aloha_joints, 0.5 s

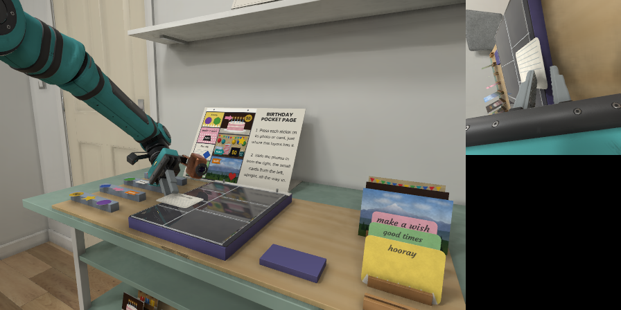R joints -1 18 103 -34 104 33, 647 -114 43, -61 -55 -57, 16 62 -77, 22. Camera -8 -464 288, 95 26 -19, 26 -97 0
[-0.012, 0.307, 1.793, -0.592, 1.811, 0.584, 0.20]

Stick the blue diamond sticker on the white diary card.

[-0.038, 0.287, 1.704, -0.411, 1.851, 0.818, 0.20]
